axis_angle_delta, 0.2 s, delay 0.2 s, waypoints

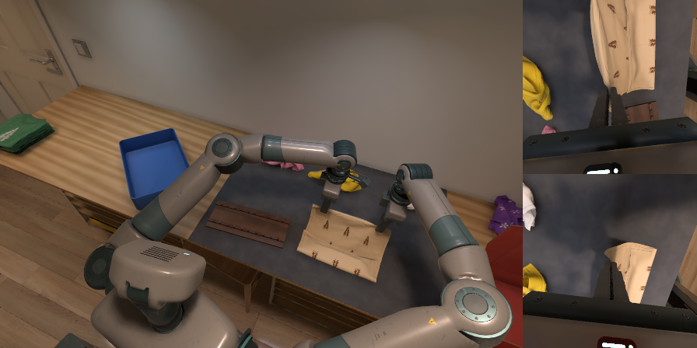R 645 -346 1019, 0 0 -100, -99 -14 0, 3. L 617 -157 1019, 1 0 -100, -99 -15 -1, 6. Base. Camera -1 -242 1820, 59 33 -74, 52 -85 3

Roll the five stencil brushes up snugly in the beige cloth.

right position: -3.8 -0.6 3.0; rotation: -0.06 1.00 -0.01 1.2; gripper: 0.5
left position: -3.8 -0.6 3.0; rotation: -0.33 0.84 -0.43 0.7; gripper: 0.5
